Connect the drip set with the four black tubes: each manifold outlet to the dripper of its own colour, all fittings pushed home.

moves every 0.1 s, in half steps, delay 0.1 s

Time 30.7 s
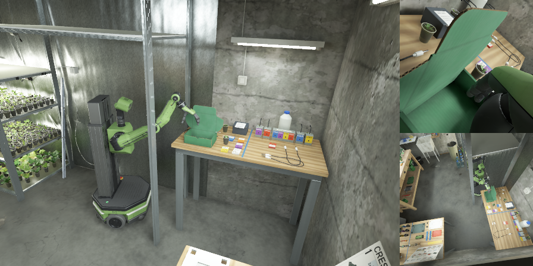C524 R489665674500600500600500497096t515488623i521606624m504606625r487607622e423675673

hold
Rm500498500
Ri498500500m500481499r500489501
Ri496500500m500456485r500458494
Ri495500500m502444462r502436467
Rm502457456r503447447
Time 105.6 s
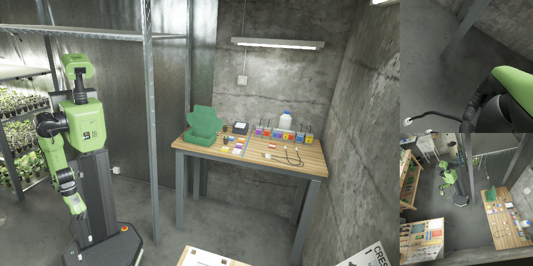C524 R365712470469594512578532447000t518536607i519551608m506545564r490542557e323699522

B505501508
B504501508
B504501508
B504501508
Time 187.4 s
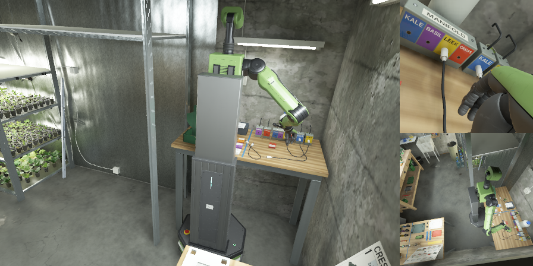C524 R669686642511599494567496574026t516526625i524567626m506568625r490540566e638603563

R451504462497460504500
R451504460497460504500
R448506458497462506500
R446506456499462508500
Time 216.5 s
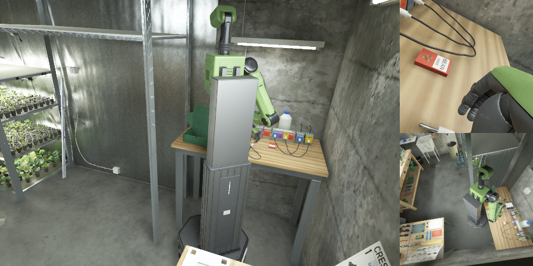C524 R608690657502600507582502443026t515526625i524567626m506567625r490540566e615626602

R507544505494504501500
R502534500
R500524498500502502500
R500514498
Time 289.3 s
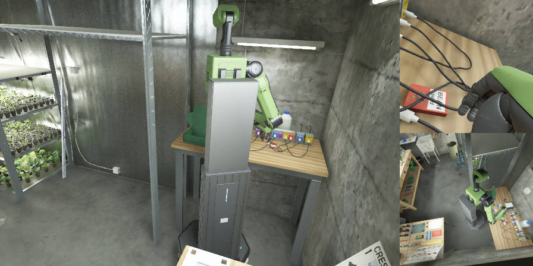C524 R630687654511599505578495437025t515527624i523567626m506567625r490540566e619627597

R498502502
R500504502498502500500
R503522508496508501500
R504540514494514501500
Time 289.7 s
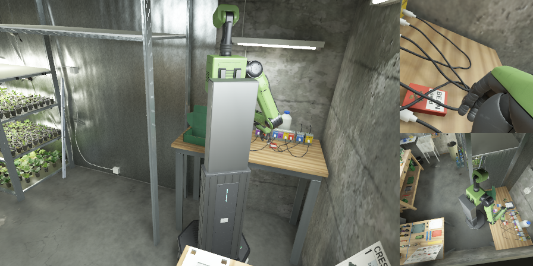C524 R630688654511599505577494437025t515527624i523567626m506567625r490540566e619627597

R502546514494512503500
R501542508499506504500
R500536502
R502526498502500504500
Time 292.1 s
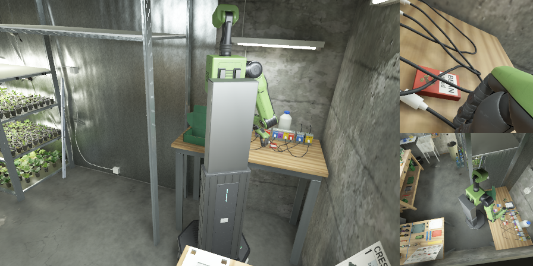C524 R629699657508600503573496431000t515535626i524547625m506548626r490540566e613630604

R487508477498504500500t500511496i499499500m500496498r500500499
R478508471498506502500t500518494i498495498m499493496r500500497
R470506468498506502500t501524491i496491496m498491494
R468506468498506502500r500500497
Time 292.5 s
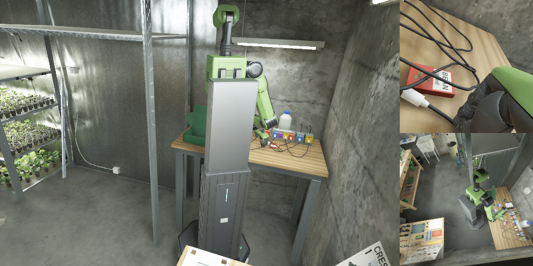C524 R627699655508600503571497430000t516539626i524548625m507548626r490540565e612630601

R468506470498506502500m499490495r500500497
R471506475499506504500r500500497
R475506479m503491496r500500497
R484506484r500500497
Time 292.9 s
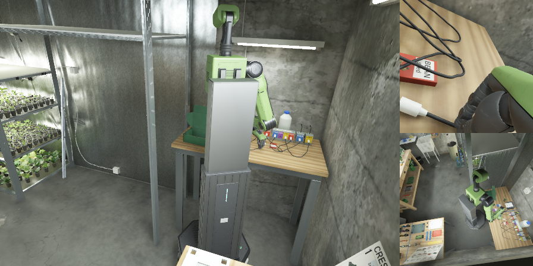C524 R620699650506600502568498427000t513540626i522546624m502547625r490540561e610631597

hold
Rr500501497
hold
hold
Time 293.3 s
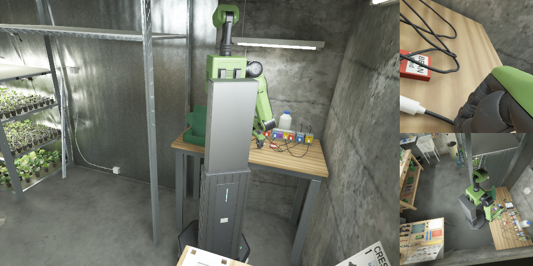C524 R618699648505600502568498426000t517540626i523547625m507548626r490540558e609632596

Rr500501499
hold
R499506496t499514495i500498499m499497497r500500502
Rt498498498i501511501m499510499r500499505
R499504496t498487499i501519501m500517500r500499505
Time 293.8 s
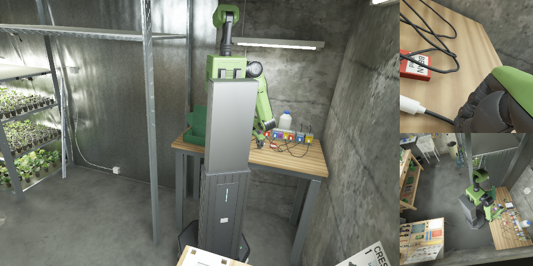C524 R618699648505600502568498426000t517540626i523547625m507548626r490542557e609632596

Rt499484498i502519501m500520500r500499506
Ri500521501m499514500r500500506
Ri499515500r500500504
Rt500496500i499504500m499503500
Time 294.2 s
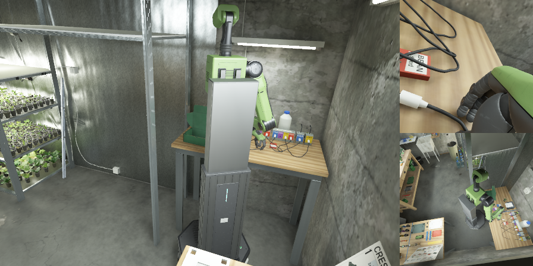C524 R618699648505600502568498426024t515527624i525566625m507567625r490540564e609632596

Ri500498500
Rt500505500i500498500m500499500
Rt501513498i500497499m500495499r500500497
Rt501519496i499495499m500492498
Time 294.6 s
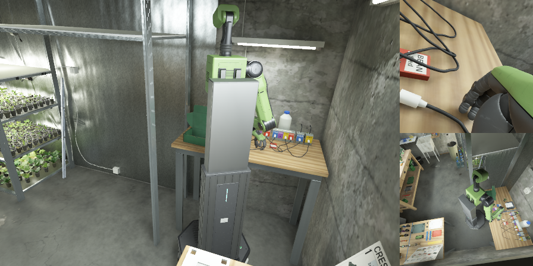C524 R618699648505600502568498426030t515525624i524570625m506569625r490540566e609632596

Rr500500497
R502500504t499490502i500500501m500503501r500500502
R519492522500496498500
R538482542498492496500i501502501r500500503
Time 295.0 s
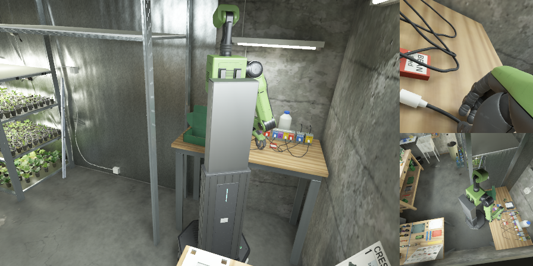C524 R618699648505600502568498426009t516540621i523566624m506563623r490540563e609632596

R547478554498488496500
R549480554498488496500
R540494543500492498500
R528510527502494500500
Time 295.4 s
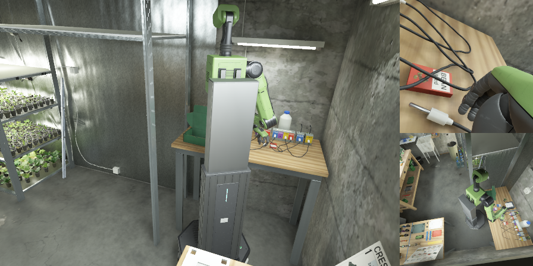C524 R627695657507600501573495432027t515526624i524568625m506568625r490540566e613630604

R514522512502496502500
R504524503502498502500
R500516500502500502500
hold
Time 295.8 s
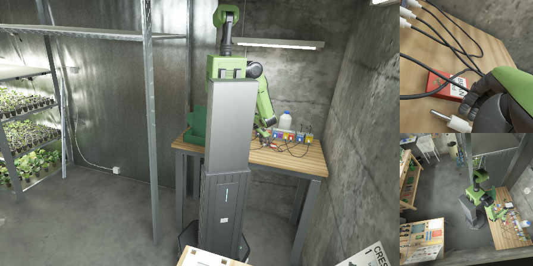C524 R631699661506600502575496434027t515526624i524568625m506568625r490540566e613630607

hold
Rt500498501
Rt500502501i500496500m500497500
R504504498t500503501i500495500m500496500
Ri500495500
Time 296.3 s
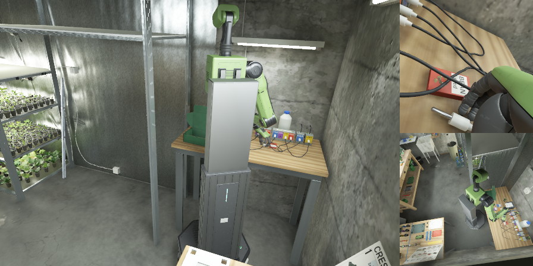C524 R630699662506600503575497434025t515528624i524567625m506567625r490540566e613630607

Rt500504500i500495500m500496500
Rt500504500i500495500m500496500
Rt500505500i500495500m500496500
Rt500505500i500495500m500496500
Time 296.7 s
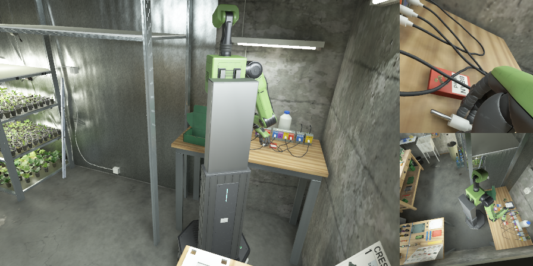C524 R630699662506600503575498434017t515530625i524561626m506562625r490540566e613630607

Rt500506500i500494500m500496501
R507506493t500502499i500500499m500496500
Rt500504499i499498499m501500500
Rt501514496i498493498m500496498r500500499
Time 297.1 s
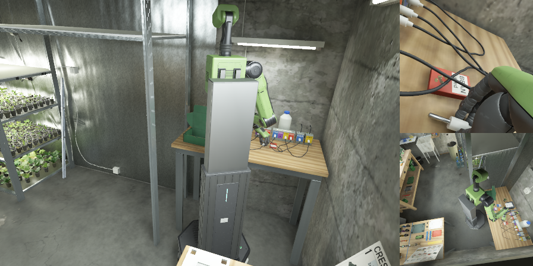C524 R630699662506600503575498434012t515531625i524558626m506558626r490540566e613630607

Rt502525491i498488496m500492495r500500497
Rt504533487i497485495m499488494
Ri497485494r500500497
Rt504530488r500500497
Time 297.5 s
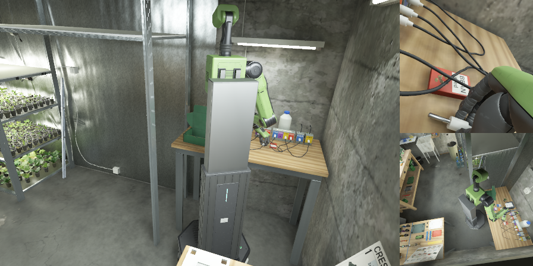C524 R630699662506600503575498434009t515533624i524557626m507557625r490541564e613630607

R502502488496500501500t504530487m499488494
R498494484494502499500r500500497
R498470486492502497500
R499444494493498495500i496484493r500501497
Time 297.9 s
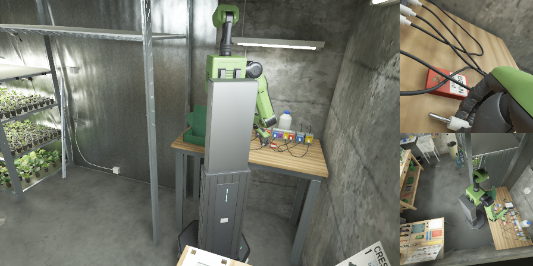C524 R630699660506600502575497434009t515534624i524557626m506557625r490541561e613630607

R504430499501486494500
R514432502507476495500
R550456514499484492500t504530487r500501498
R586482527486496488500
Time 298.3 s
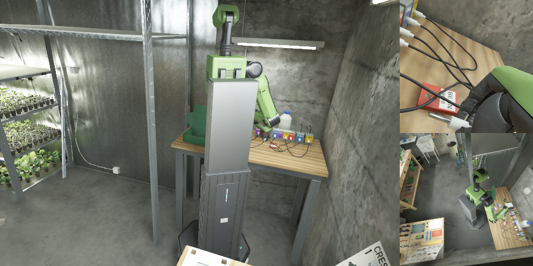C524 R631686660510600502580494440009t515534624i523557626m506557625r490541558e619627603

R606498537484498488500
R607500537491490491500
R599504530497484492500
R586510523501482496500
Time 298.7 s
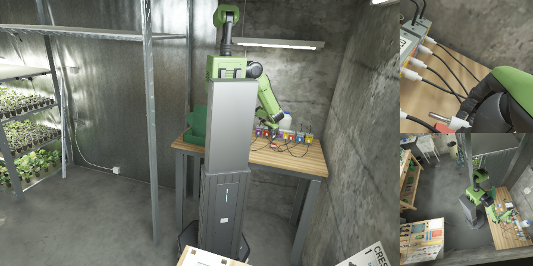C524 R651684666517598495582483445009t515534624i523557626m506557625r490542556e625622611

R556528515506484501500
R526542513509488505500
R507534507
hold
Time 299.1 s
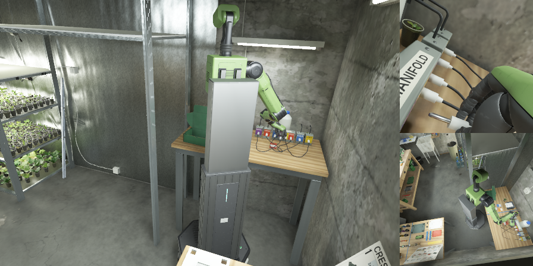C524 R663689670517599499587485453009t515534624i523557626m506557625r490542556e628620613

hold
R498500498
hold
hold
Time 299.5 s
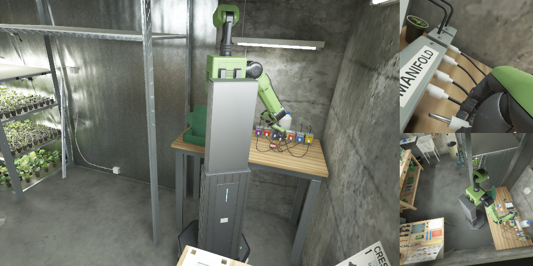C524 R663691671516599501588486454009t515534624i523557626m506557625r490542556e628620613

R502500512504502499500
R503500522506504501500
R505500524504504501500
R506500517
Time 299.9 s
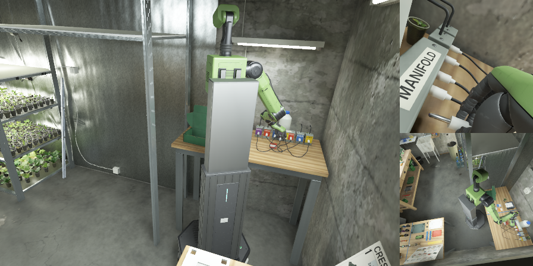C524 R664691673516599503587487452009t515534624i523557626m506557625r490542556e627620615

R506500515500500502500
R504500514
hold
hold
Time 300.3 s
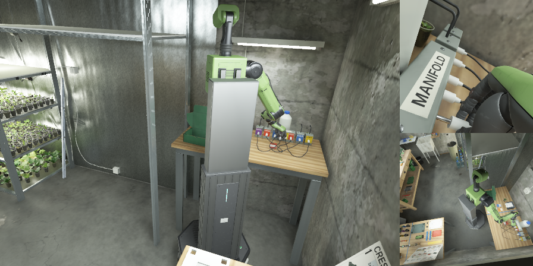C524 R665691676515599503587489452009t514534624i523557626m506557625r490542556e626620618

R500500500
hold
hold
hold
R501496510496502502500t506541479i496478490m499482490r499501500
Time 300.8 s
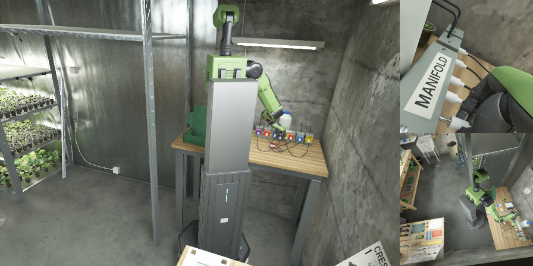C524 R665691677515599503587489452009t514534624i523557626m506557625r490542556e626620619

R503494520495502505500t507546474i496475488m499479488
R505496526497498504500t508546472i495475487
R507498527499494504500t508546472m500478487
R507500527501492504500i494474487m500478487
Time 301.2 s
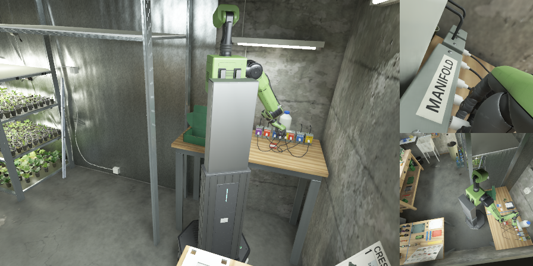C524 R666690680512599500587490452008t513535624i523557626m505557625r489543556e625619623

R506500530502492504500
R507498535504494503500
R507496541504496503500
R508496545
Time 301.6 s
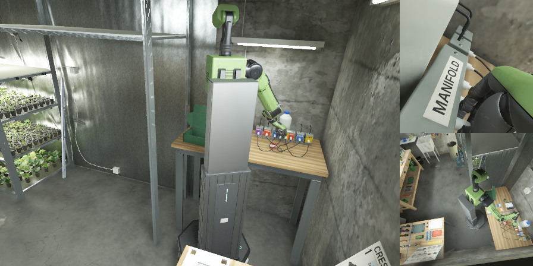C524 R666691681509600500589492454007t513535624i525557626m505557625r489543556e624619626

R507498537504498501500
hold
R504496532506496501500
R504496532
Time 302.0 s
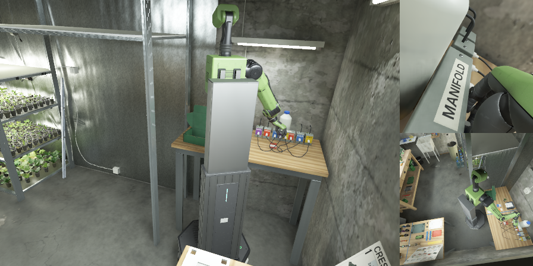C524 R667691683508600500588493454007t512536624i525557626m505558625r489543556e623618629

hold
R504496530
R502498516504496498500
R500498502503496496500
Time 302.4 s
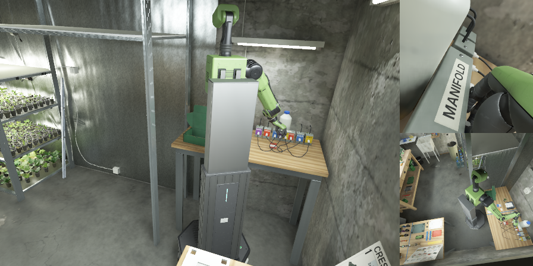C524 R667691683508600499588492454007t512536624i525557626m505558625r489543556e623618629

R499500494
R499502490501498496500
R499500490
R501502492
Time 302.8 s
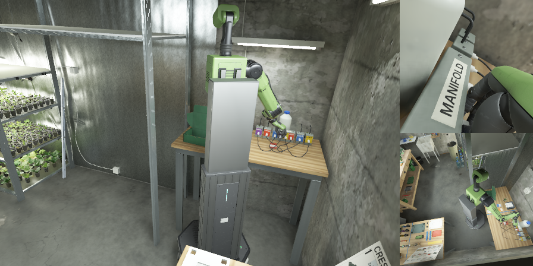C524 R667691682511599501589491455007t515535624i526557626m505557625r489543556e625619625

hold
hold
Rt507546473i492474487
R501502494t505535483i494482492m500486492r501499502
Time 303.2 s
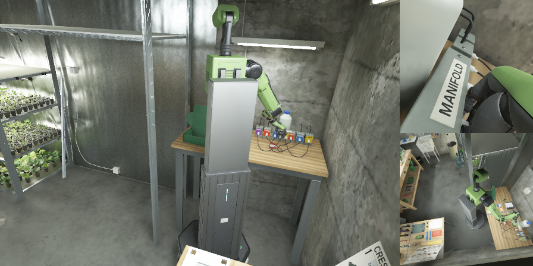C524 R667691682511599502589491455007t515535624i526557626m505557625r489543556e625619624

Rt502510496i498498497m501501498r501499505
Rt500491500i499511499m500512500r501497507
Rt500488500i500513499m500513500r500498507
R503500496t499488500i500513500m500512501r500499505
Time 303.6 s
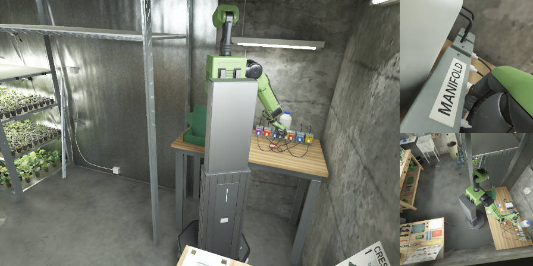C524 R667691682511599501589491455016t516531624i524562625m506563624r490541562e625619624

Ri499505500m500505501r500500503
R498498502t500498500m500501500
Rt500501500i499502501m500499500
R500494498i500502501m500499500
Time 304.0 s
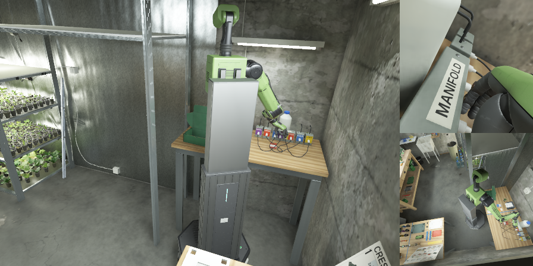C524 R667691681511599501589490455033t515522624i523569625m506571625r490540566e625619624

R497470488492504497500i500502501
R497444476485510492500
R505436461492506483500i501500500
R511440446501500478500
